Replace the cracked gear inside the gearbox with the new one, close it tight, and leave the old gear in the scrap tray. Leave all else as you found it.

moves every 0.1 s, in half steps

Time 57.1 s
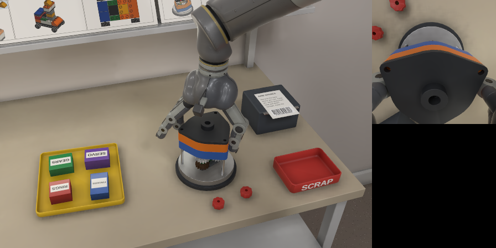C537 R511648436496600502407496536099t500435676i530599675m500557678r470600675e567529367

R500456500
R500486500t500514500i500498501m500478498
hold
hold
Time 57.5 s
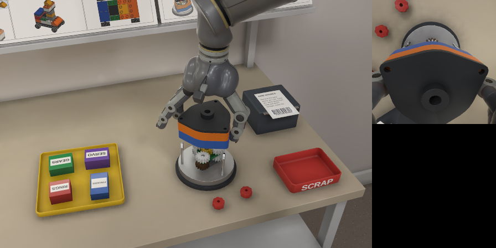C537 R511642436496600502407496536099t500435676i530597676m500557678r470599675e567528365

R496492492500496500500
R489486483500490500500
R481484471500482500500
R474486463500476500500
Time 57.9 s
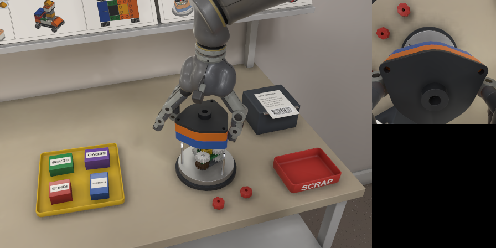C537 R509640432496600502404496528099t500435676i530597676m500557678r470599675e568526363

R468488454498472500500
R463488446498468500500
R461490444500466500500
R461496444500464500500
